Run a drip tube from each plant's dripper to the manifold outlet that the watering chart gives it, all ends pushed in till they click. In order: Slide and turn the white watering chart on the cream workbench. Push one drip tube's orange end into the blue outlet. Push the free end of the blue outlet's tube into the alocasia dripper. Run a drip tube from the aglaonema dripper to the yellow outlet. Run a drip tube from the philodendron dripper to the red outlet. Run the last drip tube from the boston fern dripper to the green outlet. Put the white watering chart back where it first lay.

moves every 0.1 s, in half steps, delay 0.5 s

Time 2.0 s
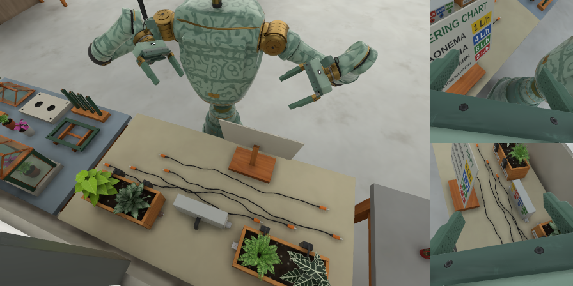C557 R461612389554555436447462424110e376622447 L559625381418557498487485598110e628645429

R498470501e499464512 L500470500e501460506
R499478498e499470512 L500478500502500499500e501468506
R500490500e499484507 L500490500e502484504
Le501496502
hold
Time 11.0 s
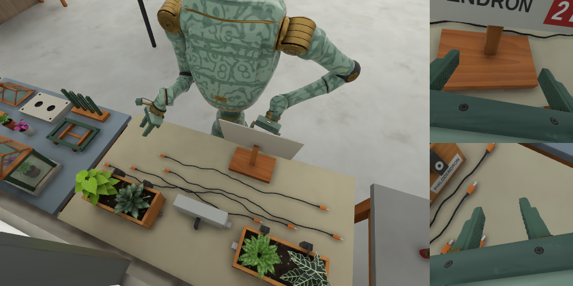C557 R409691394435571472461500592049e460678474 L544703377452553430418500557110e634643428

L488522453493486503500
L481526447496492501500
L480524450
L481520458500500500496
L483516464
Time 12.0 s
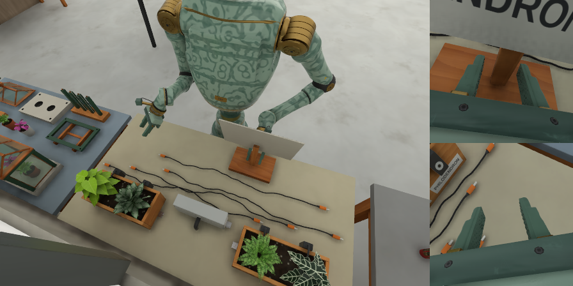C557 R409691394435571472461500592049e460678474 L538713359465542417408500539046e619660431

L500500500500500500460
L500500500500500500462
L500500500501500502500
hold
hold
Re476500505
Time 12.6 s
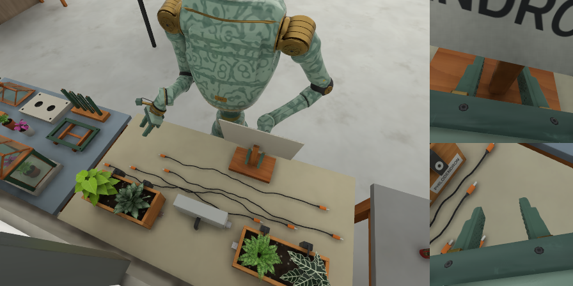C557 R409691394435571472461500592049e460678474 L537714356465542417408500539025e616662429

Re440498511
R498500501e416494512
R496500501e410488507
R499500503502500499500e411484503
Re415478497
R498500501e415474493
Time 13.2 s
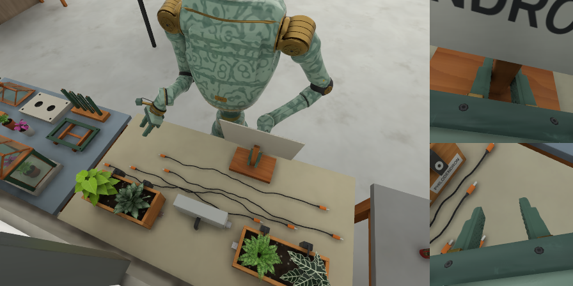C557 R409691394435571472461500592049e458678475 L537714356465542416408501539024e616662429

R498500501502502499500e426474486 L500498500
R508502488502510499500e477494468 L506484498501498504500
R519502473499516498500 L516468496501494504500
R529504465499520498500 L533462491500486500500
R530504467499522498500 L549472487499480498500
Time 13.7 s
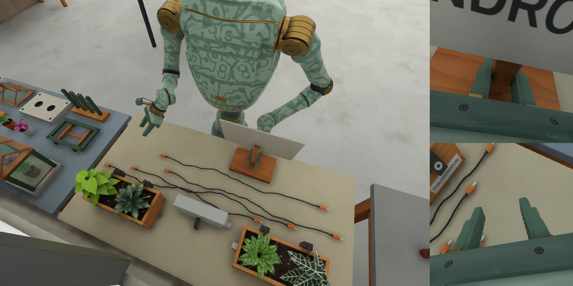C557 R409691394435570472461500592049e435674477 L537714356465542416408501539024e616662429

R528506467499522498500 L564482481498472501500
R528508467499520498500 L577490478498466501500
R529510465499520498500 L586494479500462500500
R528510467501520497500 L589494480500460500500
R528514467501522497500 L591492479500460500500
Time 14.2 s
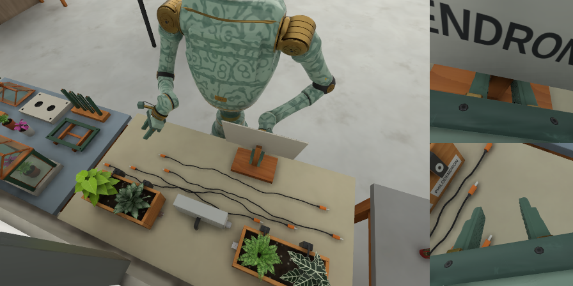C557 R412692389433571479471500596049e432674467 L541709355469543415406500534027e618660430

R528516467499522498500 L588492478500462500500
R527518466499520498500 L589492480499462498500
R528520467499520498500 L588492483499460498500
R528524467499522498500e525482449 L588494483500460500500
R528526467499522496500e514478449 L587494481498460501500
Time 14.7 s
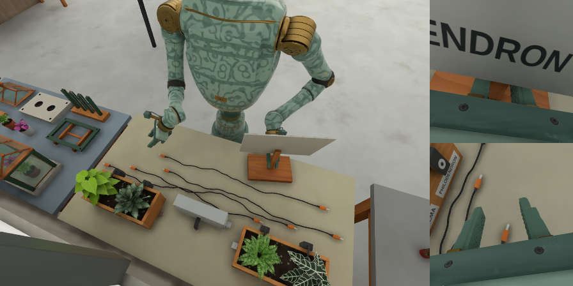C557 R420695380431572493490500600049e448676452 L561707349496543410400500504024e618658438

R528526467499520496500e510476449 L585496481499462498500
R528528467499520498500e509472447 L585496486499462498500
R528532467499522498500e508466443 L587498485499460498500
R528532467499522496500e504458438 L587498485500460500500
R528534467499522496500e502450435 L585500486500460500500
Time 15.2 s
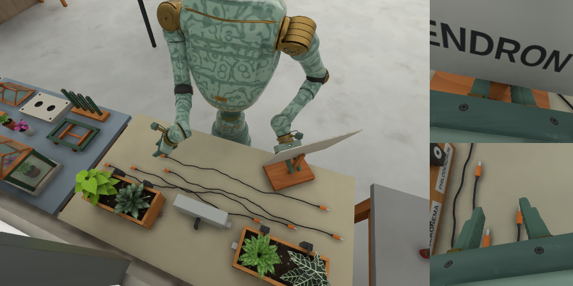C557 R427701371432573507511500599049e458672437 L585706343528543414405500469024e614660442

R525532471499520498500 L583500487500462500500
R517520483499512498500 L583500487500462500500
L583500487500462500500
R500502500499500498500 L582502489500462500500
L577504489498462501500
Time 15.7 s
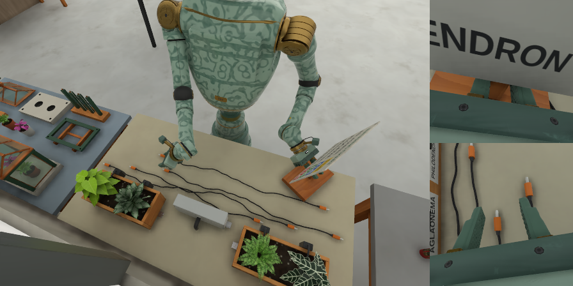C557 R435709362437575520531500595049e460663421 L608706338557543430422500437024e607666440

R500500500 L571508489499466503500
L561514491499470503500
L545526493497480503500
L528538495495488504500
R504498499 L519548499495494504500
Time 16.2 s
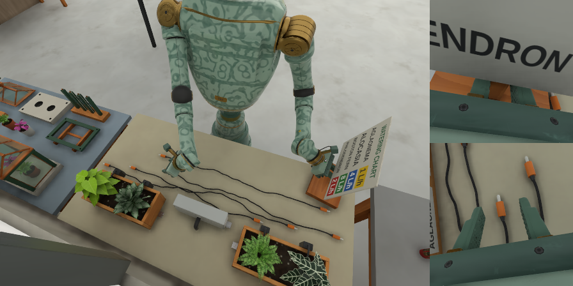C557 R438714357439575526540500592049e461655412 L631707334578542454449501414024e599671430

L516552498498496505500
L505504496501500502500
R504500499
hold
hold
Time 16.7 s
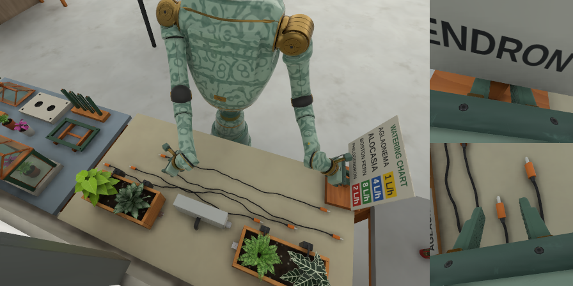C557 R438714358440576526540500592049e461655412 L644707332587541474470502404024e596673417

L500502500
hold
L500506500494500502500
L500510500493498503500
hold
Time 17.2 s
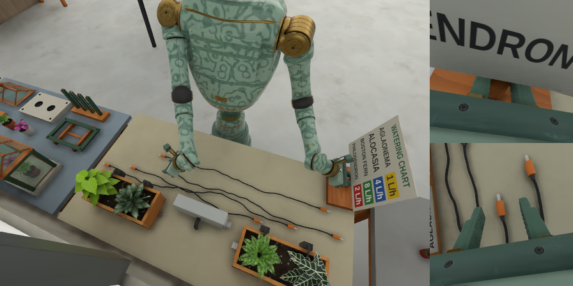C557 R439714357440575526540500592049e461655412 L645708332588541475472502404024e595673416

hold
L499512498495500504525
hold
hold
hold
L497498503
